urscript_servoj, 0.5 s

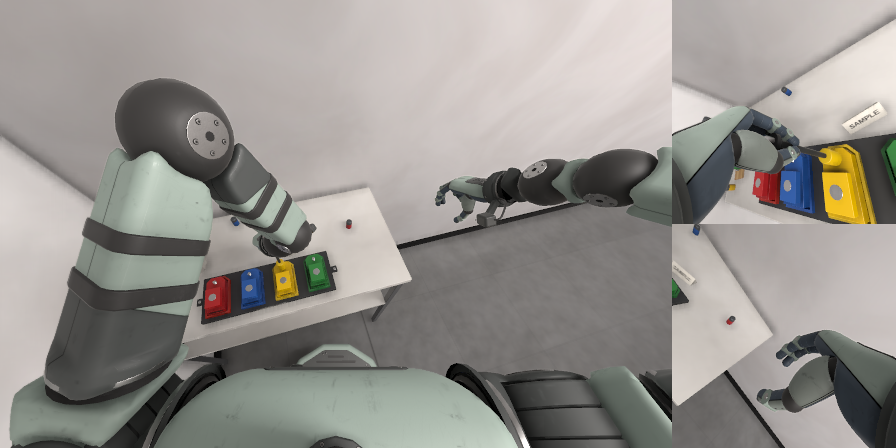R joints 169 48 6 126 24 -7 -53, 450 -272 1131, 0 1 -100, 91 42 0, 43, tips 13 11 104, 20 67 106, 6 67 105, -8 34 55. L joints 129 -10 27 125 50 5 73, 422 176 976, -2 0 -100, -65 -76 2, 0, tips 15 -36 103, 21 -46 105, 5 -40 102, -8 -36 47. Torso joints 834. Base. Head 0 56. Camera 125 -3 1555, 56 0 -83, 0 -100 0
servoj([2.9434, 0.8348, 0.1021, 2.2052, 0.4109, -0.1252, -0.9279]) # right
rq_move(118) # right
set_thumb([0.013, 0.011, 0.104]) # right
set_index([0.020, 0.067, 0.106]) # right
set_middle([0.006, 0.067, 0.105]) # right
set_ring([-0.008, 0.034, 0.055]) # right
servoj([2.2444, -0.1809, 0.4707, 2.1773, 0.8649, 0.0932, 1.2812]) # left
rq_move(255) # left
set_thumb([0.015, -0.036, 0.103]) # left
set_index([0.021, -0.046, 0.105]) # left
set_middle([0.005, -0.040, 0.102]) # left
set_ring([-0.008, -0.036, 0.047]) # left
set_torso([0.834])
set_base([0.000, 0.000, 0.0000])
set_head([-0.0015, 0.9775])

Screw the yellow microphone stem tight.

servoj([2.9445, 0.8350, 0.1018, 2.2033, 0.4112, -0.1277, -0.9284]) # right
rq_move(117) # right
set_ring([-0.008, 0.034, 0.056]) # right
servoj([2.3163, 0.0567, 0.1890, 2.3601, 0.2653, 0.6539, 0.1197]) # left
rq_move(253) # left
set_thumb([0.013, -0.039, 0.102]) # left
set_index([0.019, -0.041, 0.104]) # left
set_middle([0.005, -0.042, 0.103]) # left
set_ring([-0.008, -0.036, 0.048]) # left
set_base([0.000, 0.000, 0.0002])
